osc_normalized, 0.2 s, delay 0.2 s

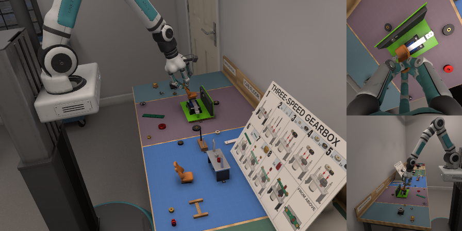R 522 147 134, 27 0 -96, -96 -1 -27, 4, tips 0 -5 144, 10 -6 143, 7 11 144, -7 11 143, -10 -6 144. Base. Camera 313 -1048 709, 10 85 -52, 98 -18 -11

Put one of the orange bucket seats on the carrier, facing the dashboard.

[0.002, 0.000, 0.002, 0.000, 0.000, 0.000, 0.68, 0.000, 0.000, 0.000, 0.000, 0.000, 0.000, 0.000, 0.000, 0.000, 0.000, 0.000, 0.000, 0.000, 0.000, 0.000, 0.000, 0.000, 0.000]
